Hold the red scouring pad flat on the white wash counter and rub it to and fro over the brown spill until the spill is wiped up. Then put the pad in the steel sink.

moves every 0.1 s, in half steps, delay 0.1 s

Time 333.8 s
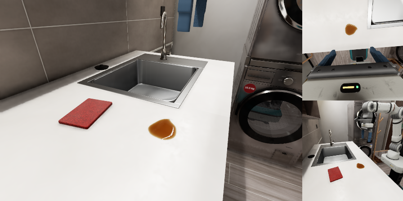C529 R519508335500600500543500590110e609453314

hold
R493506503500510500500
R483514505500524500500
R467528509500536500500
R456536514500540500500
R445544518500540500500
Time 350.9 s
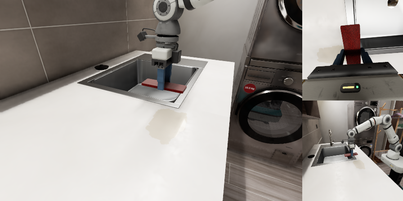C529 R510557375500600500543500590048e589468334

R492492529
R495496515
hold
hold
hold
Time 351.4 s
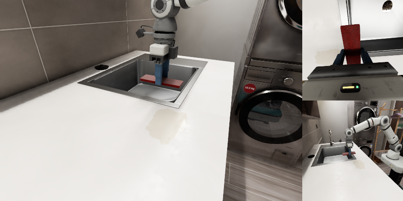C529 R509556380500600500543500590048e587471337

hold
R494500517
R490500539
R484500561
R480500573
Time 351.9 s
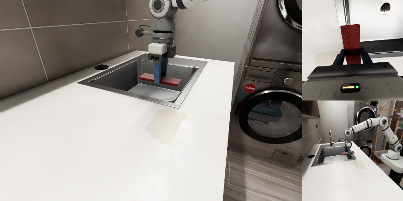C529 R507555387500600500543500590048e584474341

R475504588
R471514598
R471530600
R473544593
R477564581
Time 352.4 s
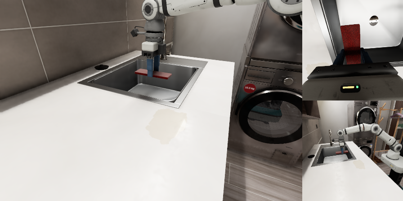C529 R501559408500600499543500590048e577489353

R481582566
R488596544
R492602527
R496606510
R497608503
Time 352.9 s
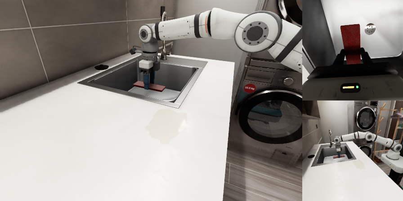C529 R497582420500600500543500590048e570511363

R500608500
R500604500
R500594500
R500580500
R500564500
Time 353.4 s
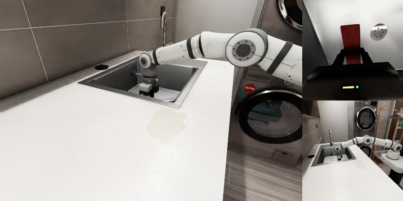C529 R497608421500600500543500590048e567522366

R500548500
R500530500
R502518499
R500508500
hold
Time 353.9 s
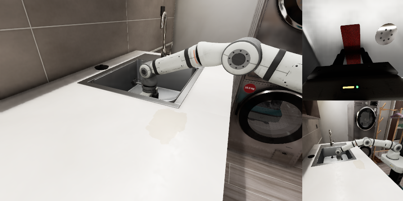C529 R497617421500600500543500590049e566528367

hold
R500504500500500500540
R500504500500500500540
R500502500500500500540
R500502500502500499540
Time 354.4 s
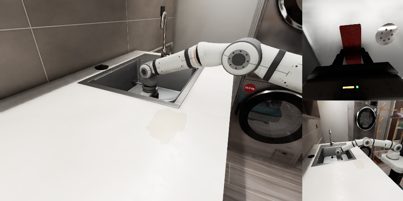C529 R497617421500600499543501590055e566529367

R500500500502500499540
R500500500500500500540
R499500498500500500532
hold
hold
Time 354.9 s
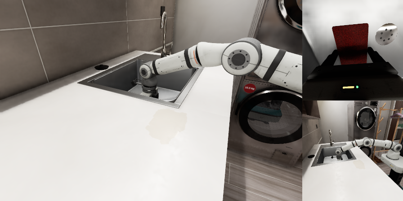C529 R497617421500600500543500590105e566528367

hold
R500498500
R500480500
R500458500
R500430500
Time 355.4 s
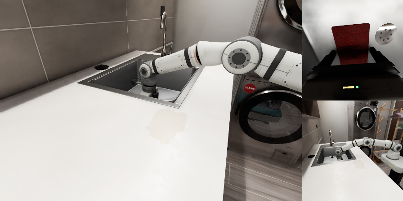C529 R497614421500600500543500590110e567526366

R502414499
R500396500
R502388499
R504384499
R509384494
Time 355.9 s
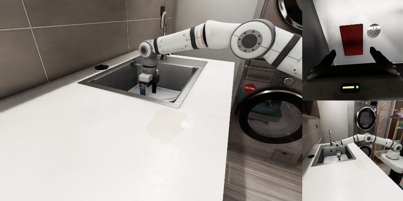C529 R497591420500600500543500590110e569516364

R513384490
R518388486
R520400485
R520414485
R518434486
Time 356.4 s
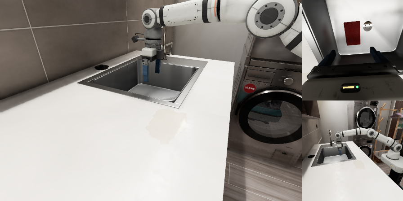C529 R501562417500600500543500590110e574499360

R513454490
R509476494
hold
R500498500
hold
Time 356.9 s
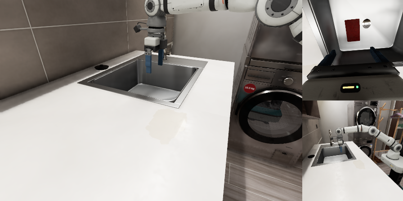C529 R503555416500600500543500590110e576495359

hold
hold
hold
hold
hold
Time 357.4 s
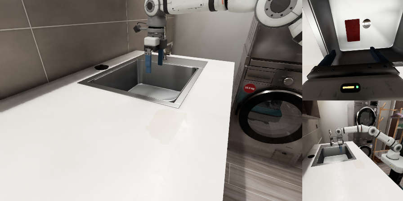C529 R503555416500600500543500590110e576496359

hold
hold
hold
hold
hold
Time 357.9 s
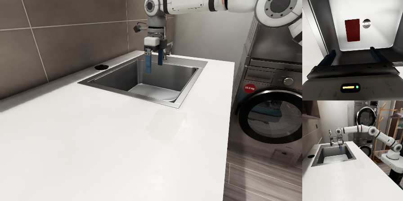C529 R503555416500600500543500590110e576496359

hold
hold
hold
hold
hold
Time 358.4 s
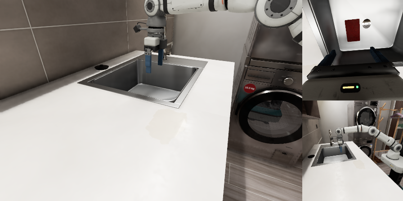C529 R503555416500600500543500590110e576496359

done
